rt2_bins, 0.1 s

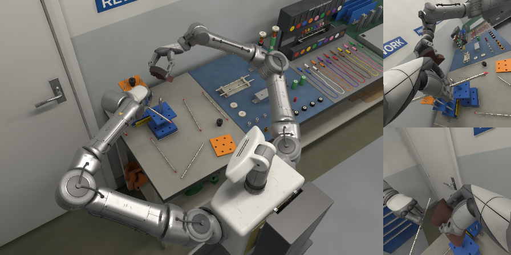R 667 -76 366, -38 70 -61, 88 48 0, 36, tips 13 19 135, 25 73 136, 7 71 136, -11 74 132. L 599 40 302, 13 -23 -96, -32 91 -27, 0, tips 18 -43 123, 19 -58 124, 7 -49 68, -11 -46 61. Base. Camera -240 538 1362, 47 -42 -78, -65 -76 1

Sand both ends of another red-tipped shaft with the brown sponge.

0 128 128 128 128 128 128 202 128 128 128 128 128 128 128 128 128 128 128 128 128 128 128 128 128 128 255 128 128 128 128 128 128 128 128 128 128 128 128 128 128 128
